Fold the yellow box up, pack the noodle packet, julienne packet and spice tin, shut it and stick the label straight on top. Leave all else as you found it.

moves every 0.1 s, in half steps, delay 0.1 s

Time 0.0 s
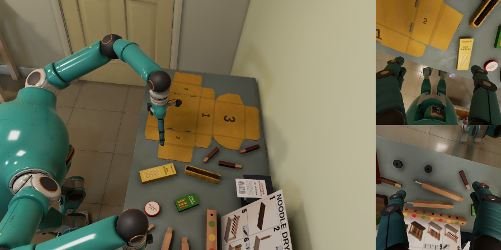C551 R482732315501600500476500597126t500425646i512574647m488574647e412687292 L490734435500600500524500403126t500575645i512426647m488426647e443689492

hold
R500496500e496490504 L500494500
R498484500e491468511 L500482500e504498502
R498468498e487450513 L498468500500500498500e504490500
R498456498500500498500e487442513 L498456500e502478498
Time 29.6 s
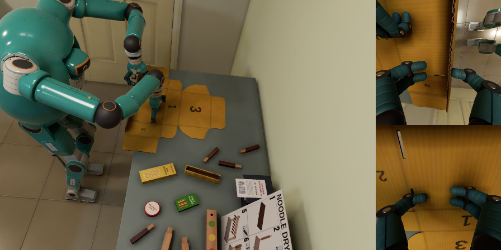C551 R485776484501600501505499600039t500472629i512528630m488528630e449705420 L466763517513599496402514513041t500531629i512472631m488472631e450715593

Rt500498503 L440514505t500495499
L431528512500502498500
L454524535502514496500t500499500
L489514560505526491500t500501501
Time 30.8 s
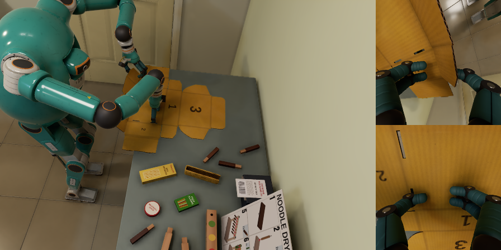C551 R485776484501600501505499600039t500472629i512528630m488527630e449705420 L458767541522597494419522554040t500530630i512472631m488472631e436710618

L537486472507536507500e529480469
L532488466507534507500
L524490459505534506500t500499500
L511490454505536506500
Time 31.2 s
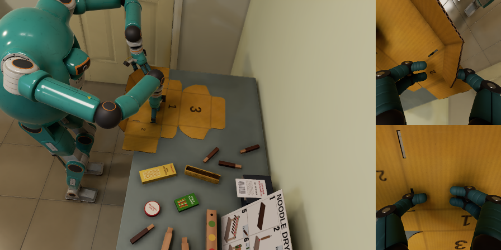C551 R485776484501600501505499600039t500471629i512528630m488527630e448705420 L466763535516599494435515574041t500530630i512472631m488472631e442706612

L499490454505536506500t500498499
Rt500496503 L490492451505534506500
Rm500510505 L484496449505534506500
L476502450503532506500
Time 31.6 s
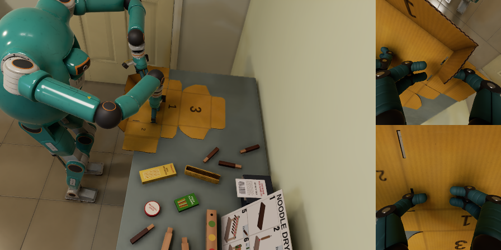C551 R485776484501600501505499600039t500471629i512528630m488527630e448705420 L466761526511599494454510588041t500530630i512472631m488472631e448705602

L469510453500518504500t500498500
Rt500495503i500508505 L465516456500506502500
L464518462
Rm500510504 L465514474
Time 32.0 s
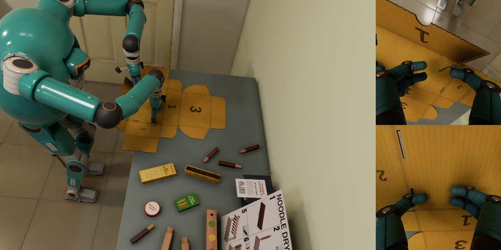C551 R485776484501600501505499600039t500471629i512528630m488528631e448705420 L458763514507600495471507595039t500528629i512472631m488472631e452707592

L469482495
Rm500511504 L475448515
L491438527498502500500t500501500
L512446535498508500500
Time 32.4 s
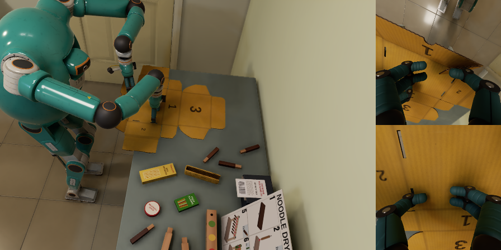C551 R485776484501600501505499600039t500471629i512528630m488528630e448705420 L451759512507600494471507595038t500528629i512472631m488472631e453706590

Ri500509504 L544464547498516502500
L571480558496522502500t500501500
L584488563496526500500
Rt500494503i500508505 L584488563496528500500
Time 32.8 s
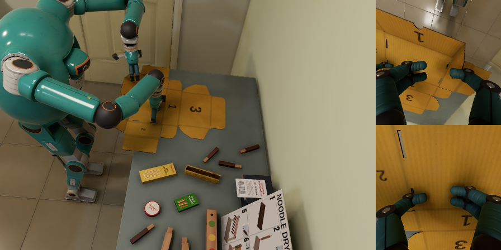C551 R485776484501600501505499600040t500471629i512528630m488529630e448705420 L459750522506599491481510598039t500529629i512472631m488472631e449700602

L583492559496528500500
L583502555496524500500
L579522543496516500500
Rm500509505 L578542534498508500500
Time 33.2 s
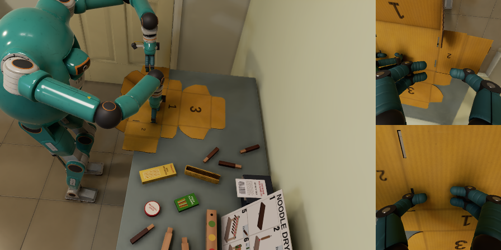C551 R485776484501600501505499600040t500471629i512528630m488529630e448705420 L475748534503599487499513599040t500529629i512472631m488472631e444699610

L577560526
L575568520
L568570517
L558568514
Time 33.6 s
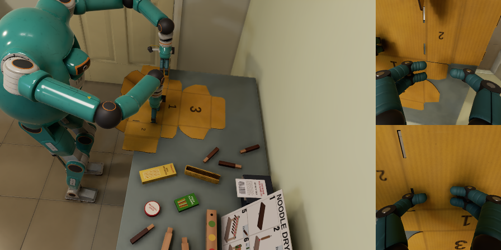C551 R485776484501600501505499600040t500471629i512528630m488529630e448705420 L494759541502599485504515599040t500529629i512472631m488472631e445705607

L537560506
L516552498
L506538497
Ri500509505 L502524496
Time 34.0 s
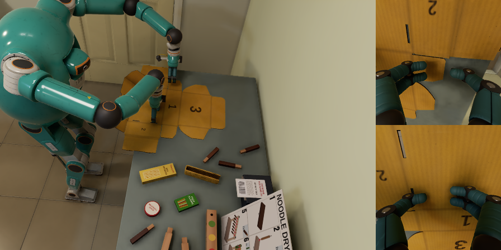C551 R485776484501600501505499600040t500471629i512528630m488528630e448705420 L502773543502599486504514599040t500529629i512472631m488472631e446711602

L502512498
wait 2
Rm500509505
hold
Rm500508505
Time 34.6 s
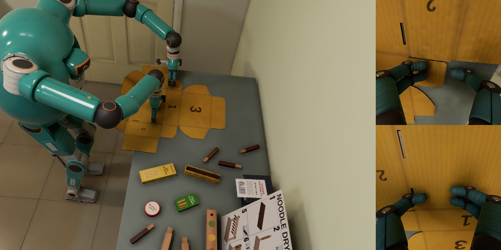C551 R485776484501600501505499600040t500471629i512528630m488528631e448705420 L502776542503599486504514599040t500529629i512472631m488472631e446713602

L504504500
hold
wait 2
L512504499500502500500
L520504496
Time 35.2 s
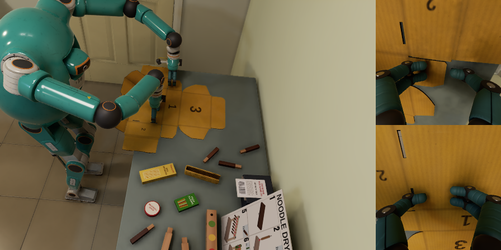C551 R485776484501600501505499600040t500471630i512528630m488528631e448705420 L502776542503599486504514599040t500529629i512472631m488472631e446713602

L515504492500502500500t500501501
Rm500508504 L507504487
L502504486
L500504486
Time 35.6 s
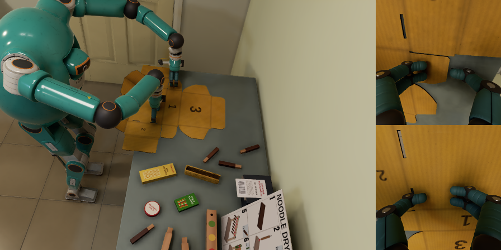C551 R485776484501600501505499600040t500471630i512528630m488528631e448705420 L505776541503599486506514599040t500529629i512472631m488472631e448713599

L501504488t500500501
L501502488t500499501
L501488488
L500474486t500496500
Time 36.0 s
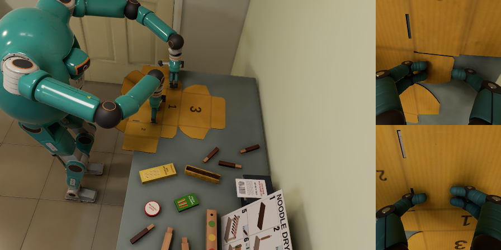C551 R485776484501600501505499600040t500471630i512528630m488528631e448705420 L505775539503599486506513599043t500532630i512472631m488472631e448713598

L502464482
L501462476t500493498
Ri500510505 L501466470t500492497
L499474470t500491497
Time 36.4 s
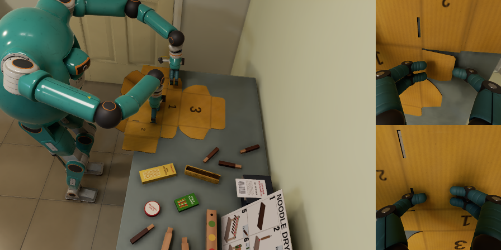C551 R485776484501600501505499600040t500470630i512528630m488528630e448705420 L505769537503599487505513599045t500534632i512472631m488472631e449710597

Rt500496502 L499484494t500490497
L500498520t500490497
Rt500497502 L502526534t500493498
L504546534t500501500
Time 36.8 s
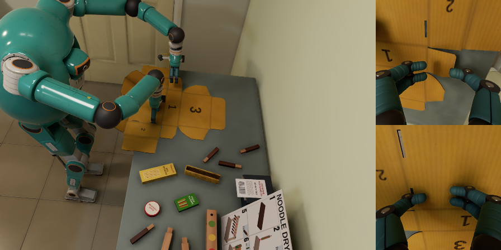C551 R485776484501600501505499600041t500470629i512528630m488528630e448705420 L505764537503599486506514599037t500526629i512472631m488472631e450708597

L504554522t500504501
L505548508t500505501
Ri500511505 L501530490t500503501
Rt500498503 L501510476
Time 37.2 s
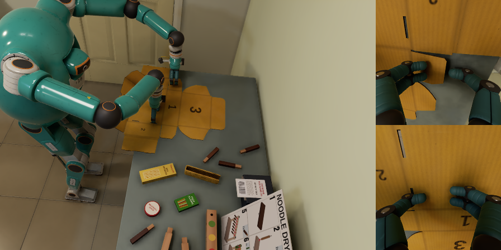C551 R485776484501600501505499600041t500470629i512528630m488528630e448705420 L505774541503599486506514599038t500528629i512472631m488472631e448713599

L502500468e512492479
L502492464
L500478462
L501468472
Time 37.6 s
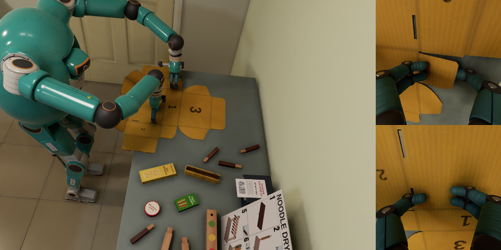C551 R485776484501600501505499600041t500470630i512528630m488528631e448705420 L505775537503599486506514599042t500531630i512472630m488472631e449712596

L501462470
L500466462t500498499
L501474452
Rt500497502 L500486448
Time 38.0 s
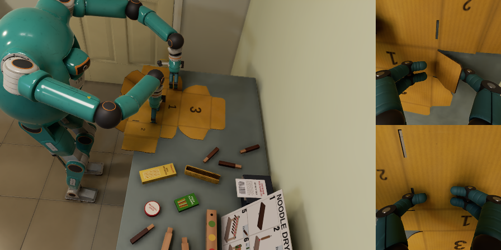C551 R485776484501600501505499600041t500471630i512529630m488529631e448705420 L504767528503599486506514599041t500530630i512472630m488472631e452709591

L500498446
Ri500509505 L500510446
Rm500507505 L500524450t500498500
L501534456
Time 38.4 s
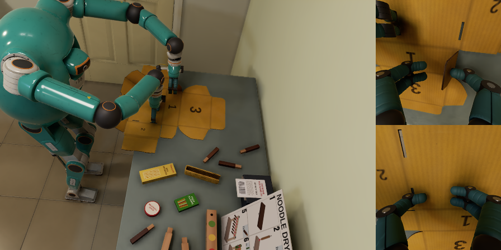C551 R485776484501600501505499600041t500471630i512529630m488529631e448705420 L503765516503599486506514599040t500529629i512472630m488472631e454709582

Rt500498502 L500538468
L502532482
Rm500506504 L502498504
L505464526
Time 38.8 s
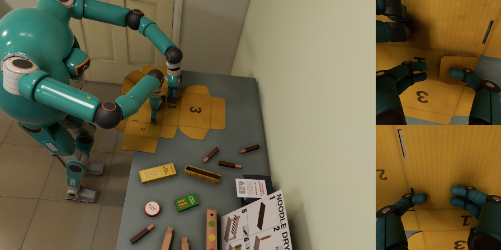C551 R485776484501600501505499600041t500471630i512529630m488529631e448705420 L503772509503599486506514599039t500528629i512472630m488472631e455712575

Rt500498501 L506456552t500501500
Ri500509505 L506464570
L505456566e492470553
L506444550t500501500
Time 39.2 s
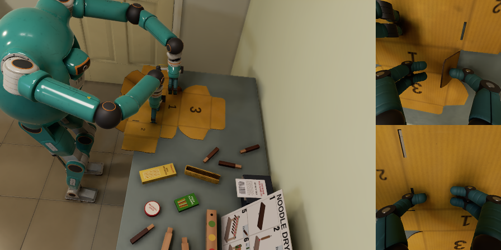C551 R485776484501600501505499600041t500471629i512529630m488529631e448705420 L504765517503599486506514599039t500528629i512472630m488472631e454709584

Ri500509505 L505460528
Rt500499501
hold
hold
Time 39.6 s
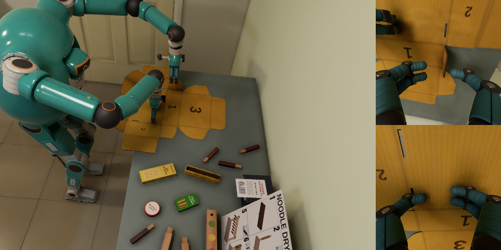C551 R485776484501600501505499600041t500470629i512528630m488528631e448705420 L504756526503599486506514599039t500529629i512472630m488472631e453704590

L502502500
L497504506
L475510531492500501500
L450520560484500500500
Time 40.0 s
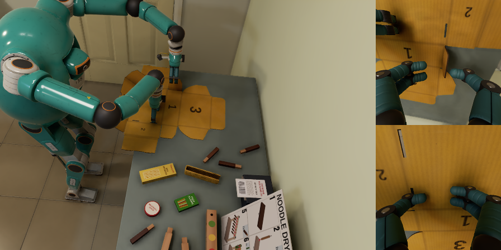C551 R485776484501600501505499600041t500470629i512528630m488529631e448705420 L504756526503599486506514599040t500529629i512472630m488472631e453704591

Rt500500501 L438524575480500500500
L436524576478502500500
Rm500505504 L436524572480502500500
L436524572480502500500
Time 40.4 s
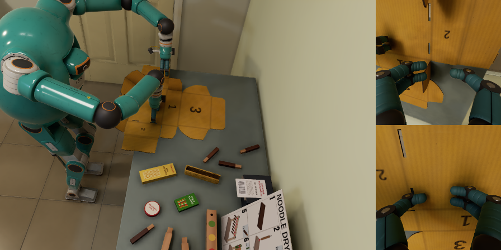C551 R485776484501600501505499600041t500470629i512528630m488529630e448705420 L493759539504597474506526596040t500529629i512472630m488472631e440709613

L438524573480502500500
L438524573480502500500e408486577
L439526569480502502500e407478567
Ri500508505 L445530563482500502500
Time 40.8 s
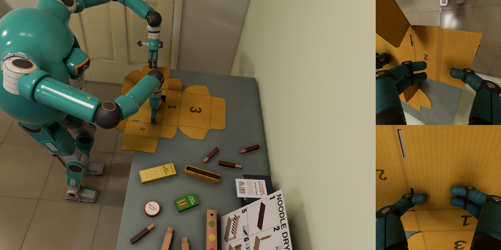C551 R485776484501600501505499600041t500471629i512528630m488529630e448705420 L478764555504591460508540591040t500529629i512472630m488472631e420708633

L459544547488500501500
L474560523
L488552501
L494538485
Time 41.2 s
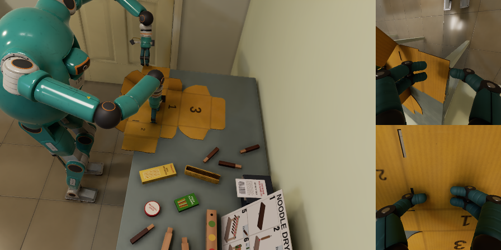C551 R485776484501600501505499600041t500471629i512528630m488529631e448705420 L467772566503586450508550586040t500529629i512472630m488472631e406707640

Rt500501501 L496520468
L499500458
L500468464504500500500
L501438474508500499500
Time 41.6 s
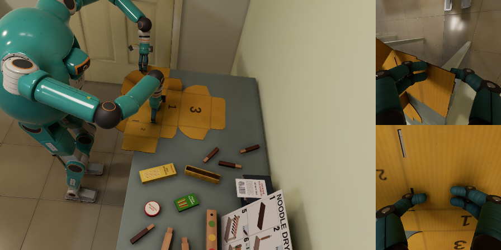C551 R485776484501600501505499600041t500471629i512528630m488529631e448705420 L465778560503586450508550586040t500529629i512472630m488472631e409712638

L503424470514498498500
Rm500504504 L503426457522498500500
L502438441528498499500
L500450430530498499500
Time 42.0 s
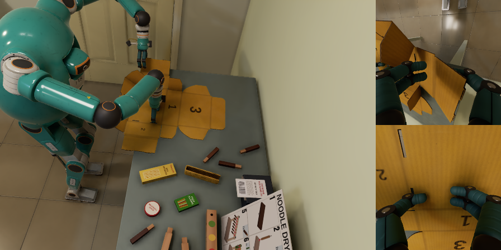C551 R485776484501600501505499600040t500471629i512528630m488529631e448705420 L465763553505591460507540591041t500530629i512472630m488472631e416706635

L501466417530498501500
L500482411530498501500t500498500e605498398
L500496409532498498500
L498506410530498499500
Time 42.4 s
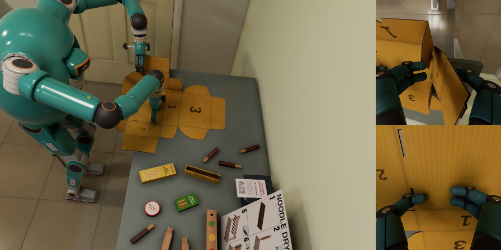C551 R485776484501600501505499600040t500471629i512528630m488528631e448705420 L464755539506598479506521598041t500530629i512472630m488472631e437706618

L498512410518498500500
L500512424
L502506484
L505496546
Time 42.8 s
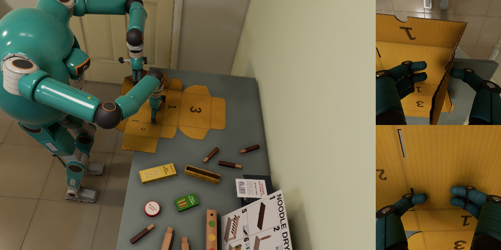C551 R485776484501600501505499600040t500471629i512528630m488529631e448705420 L463757519507600497505503600040t500530630i512472630m488472631e451707595

L505490580
L506488590t500499500
Rt500501500 L508486592
L506480592t500500499
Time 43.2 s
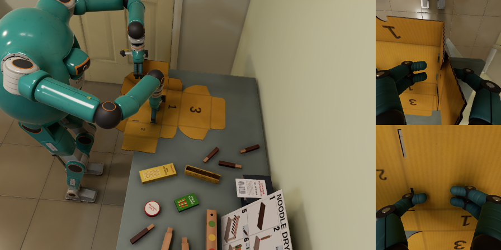C551 R485776484501600501505499600040t500471629i512528630m488528631e448705420 L464754533507600496505504600039t500529630i512472630m488472631e445704608

Ri500507505 L507458580t500501500
Rm500504504 L505442564
Rm500504504 L506460536
L503488510
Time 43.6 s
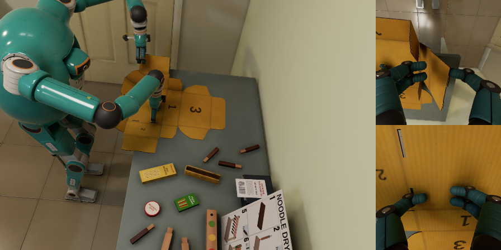C551 R485776484501600501505498600040t500471629i512528630m488528631e448705420 L465747549507600496505504600039t500529629i512472630m488472631e434697622

Rt500501501
Ri500508505 L504502500
R493524495 L505504493t500496500i500504500m500504500
R492496481496502502500e497486488 L520508462502500502500t500495500i500505500m500505500
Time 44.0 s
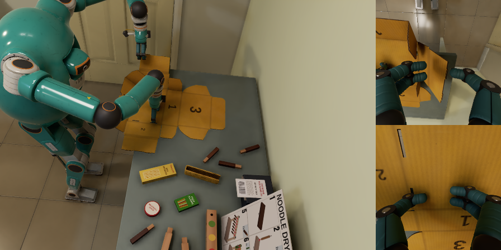C551 R485776484501600502505498600039t500471629i512528630m488528631e448705420 L465744552507600496505504600040t500529630i512472630m488472631e433696623

R488464463496504502500t500500501 L534512428502500504500m500505500
R485452453500516496500t500499500m500501501 L540512411503500506500t500497500i500505500m500505500
R475456453503528494500i500496497m500497497 L538514409503500506500t500498500
R466466451503532494500i500493496m500496497 L536516411502500504500t500498500
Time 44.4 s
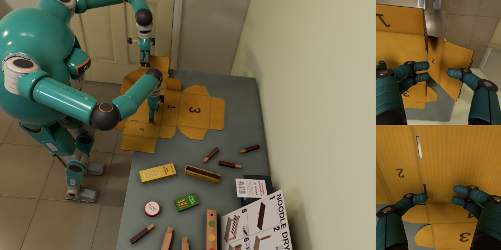C551 R483769478502600501510499599045t500472630i512535635m488532634e446700413 L471746539504600497505502600030t500524630i512477630m488477630e444699610

R467470453503532492500i500494496m500497497 L535518416502500504500t500501499i500501500
R469472453505532491500 L532530426502500504500t500498498i500503499m500503499
R468470451505532493500 L524546443t500500499i500501500m500501500
R467470453505532493500 L513570468500500502500t500497499i500502499m500502499e507528469
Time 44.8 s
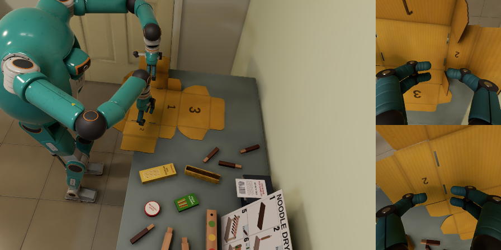C551 R477762468508600503531495595040t500471630i512529631m488528631e438695399 L478748522501600500505500600026t500523629i512480630m488480630e453701590

R465474460505532493500i500499500 L503590492t500499502i500499501m500499501
R462482468504532496500 L500596502
R457492477504532498500 L500586502t500500501
R453502489502532502500e482490484 L498562500i500499500m500499500
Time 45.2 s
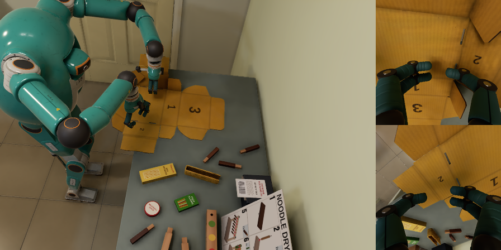C551 R468755458516599504556488582040t500471630i512528631m488528631e429690388 L480767516499600500505500600024t500521630i512481630m488481631e453710586

R450510500501532506500 L498540500
R445518510499534508500 L500528500
R441526515499534508500 L498524500
R439528517501532508500 L498522502
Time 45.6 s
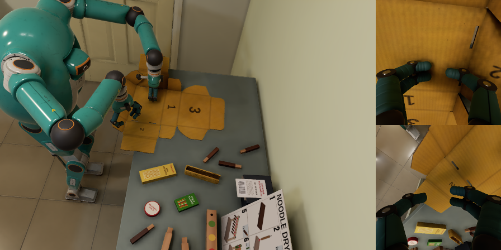C551 R457757457514599501575489565040t500471630i512528631m488528631e427690387 L480776516500600500505500600024t500521629i512480630m488480630e452714585

R442528519501532508500 Lt500500501
R444524518501532508500 Li500499502m500499502
R449522516501530508500 Lt500500502
R471514509501518506500 Li500498503
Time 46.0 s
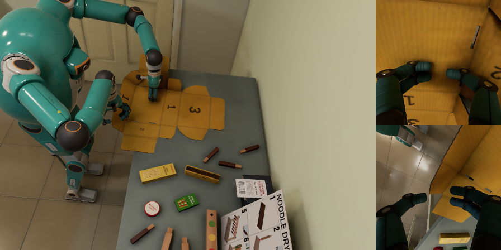C551 R443762462508600499589493545040t500471630i512528631m488528631e429695389 L480776516500600499505501600024t500522628i512480629m488480629e452715585

R492504503 Lt500500503m500498503
hold
Li500498503
Lt500500503i500498503m500498503
Li500498504
Lm500497504
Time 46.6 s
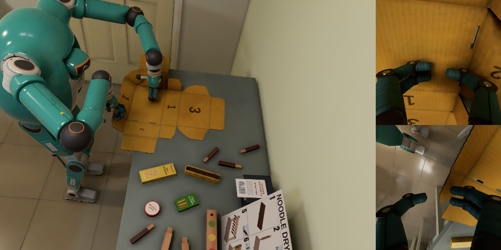C551 R439764463506600499592495538040t500471630i512528631m488528631e430697390 L480776516500600499505501600024t500521629i512480630m488480630e452715586

Lt500500504i500497504
R504500500
Lt500500503
R504500502
Lm500497503
R504500500 Li500497503
hold
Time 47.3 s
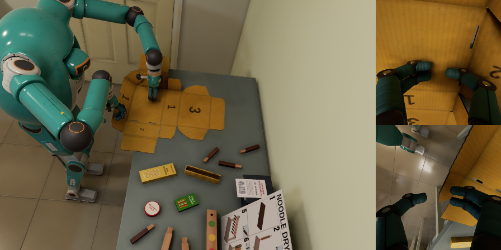C551 R439764463506600499592495538040t500471630i512528631m488528631e431697390 L480776516500600499505501600024t500521630i512480631m488480631e452715586

R514512500501500494500 Lt500501503m500496503
R533532504506502481500 Li500496503
R543538503507500475500
R546524499506498477500e489510491 Lt500502502
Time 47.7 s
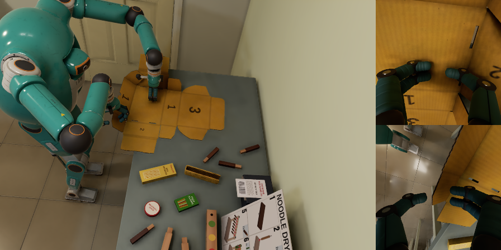C551 R444768463515599501592486537040t500471630i512528631m488528631e430699390 L480776516500600499505501600024t500521630i512480631m488480631e452715586

R542502499502490486500e495490494
R537480504498478498500
R533472508494468505500
R532468517493466507500
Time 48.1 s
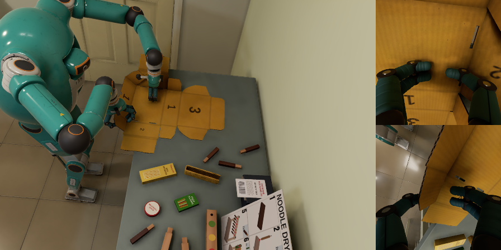C551 R451768463522598503587479545040t500471630i512528631m488528631e429699389 L480776516500600499505501600024t500521629i512480630m488480630e452715586

R529472525493466507500 Lm500495503
R526474533495464507500t500501499
R520480538495464507500 Li500495504
R513484543495466507500 Lt500502503
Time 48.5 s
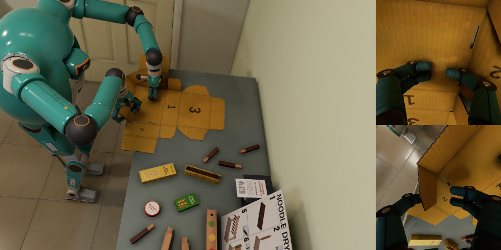C551 R458761470516599504570486570040t500470630i512528631m488528631e434694394 L480776516500600499505501600024t500521629i512480630m488480630e452715586

R503490548497466506500t500501499
R498494551497464506500
R494502551497468506500t500501499
R490508551499474506500 Lt500503503m500494503
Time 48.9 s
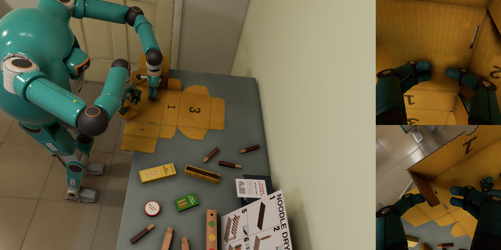C551 R458759480510599504550491586040t500470630i512528631m488528631e441693404 L480776516500600499505501600024t500521629i512480630m488480630e452715586

R485518550498482504500t500502499
R481526548 Li500494504
R476520537500498500500
R470504519
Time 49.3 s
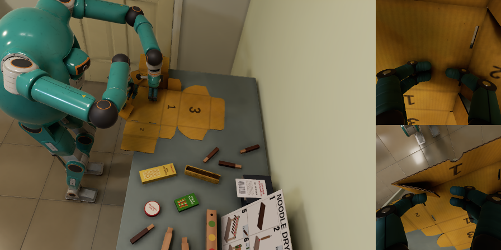C551 R454763491507600504540494591039t500471629i512528631m488528631e447697414 L480776516500600499505501600024t500521629i512480630m488480630e452715586

R466480502e502482500
R464454488
R483446474502496500500t500499500
R516456460502490502500t500499501 Lt500504503
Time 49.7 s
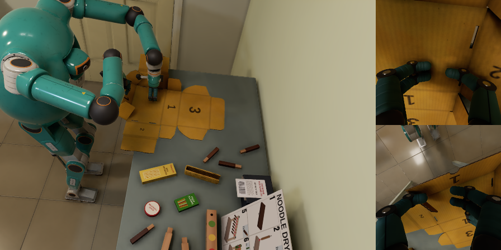C551 R447758492507600504540493591039t500472629i512528631m488528631e447694415 L480776516500600499505501600024t500521629i512480630m488480630e452715586

R547470449502484502500 Li500494504
R568480442504478502500
R580484439504476502500
R581486437504476500500
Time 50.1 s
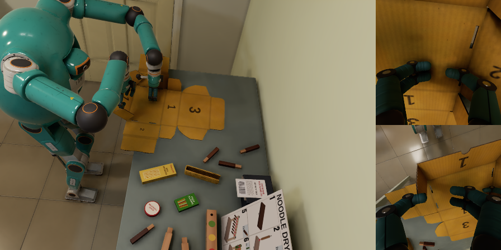C551 R455750481506600508529491595040t500471629i512528631m488528631e441689403 L480776516500600499505501600024t500521629i512480630m488480630e452715586

R582488439504476500500 Lm500494504
R580494441504476500500
R579510449504480500500 Li500493504
R578530457 Lt500505503m500493504
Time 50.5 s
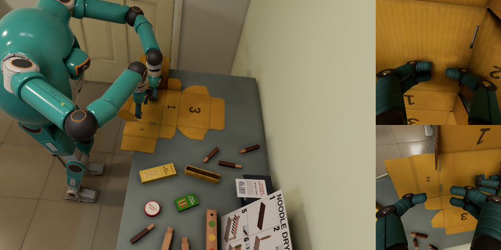C551 R474748466504599513509487599040t500471630i512528631m488528631e435688395 L480776516500600499505501600024t500521629i512480630m488480630e452715586

R575550467500496500500
R573564472e516528518
R570570476
R564568479 Li500493505
